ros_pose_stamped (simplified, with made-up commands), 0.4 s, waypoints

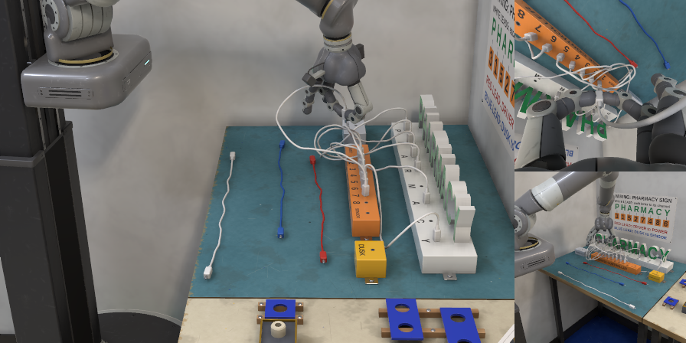R 605 116 961, 8 20 -98, -74 67 8, 6, tips 0 -18 157, 30 95 176, 0 12 160, -30 96 176. Base. Camera 751 -1593 1660, -18 88 -44, 98 19 -3
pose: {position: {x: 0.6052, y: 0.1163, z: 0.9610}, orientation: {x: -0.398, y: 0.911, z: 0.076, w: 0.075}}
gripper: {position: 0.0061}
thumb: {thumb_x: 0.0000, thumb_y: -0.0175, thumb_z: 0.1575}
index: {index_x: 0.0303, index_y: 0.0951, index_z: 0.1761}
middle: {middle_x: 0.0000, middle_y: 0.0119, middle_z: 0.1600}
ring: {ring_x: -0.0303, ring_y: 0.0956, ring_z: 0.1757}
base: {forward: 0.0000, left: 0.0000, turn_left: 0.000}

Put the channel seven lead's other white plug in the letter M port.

pose: {position: {x: 0.6879, y: 0.0702, z: 0.9565}, orientation: {x: -0.275, y: 0.959, z: 0.048, w: 0.046}}
gripper: {position: 0.0000}
thumb: {thumb_x: 0.0000, thumb_y: -0.0015, thumb_z: 0.1478}
index: {index_x: 0.0303, index_y: 0.0949, index_z: 0.1762}
middle: {middle_x: 0.0000, middle_y: -0.0144, middle_z: 0.1417}
ring: {ring_x: -0.0303, ring_y: 0.0953, ring_z: 0.1758}
